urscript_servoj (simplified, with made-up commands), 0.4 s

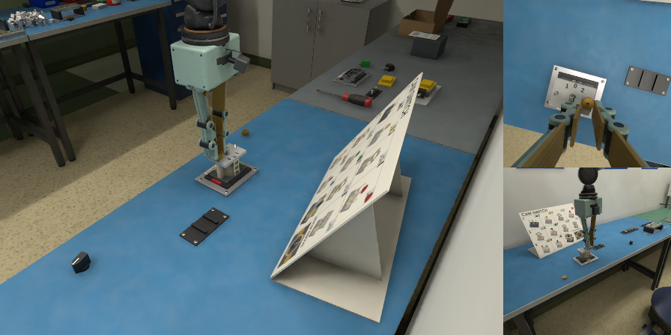R joints -31 34 99 0 46 54, 693 401 103, 0 0 -100, -38 -92 0, 20. Torso joints 46. Base. Camera 865 -277 553, -10 80 -59, 99 12 -1
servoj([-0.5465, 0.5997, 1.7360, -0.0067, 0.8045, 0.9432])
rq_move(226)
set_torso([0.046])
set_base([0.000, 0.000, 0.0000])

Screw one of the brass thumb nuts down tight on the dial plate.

servoj([-0.5460, 0.6025, 1.7328, -0.0013, 0.8051, 1.1395])
rq_move(233)
set_base([0.000, 0.000, 0.0001])
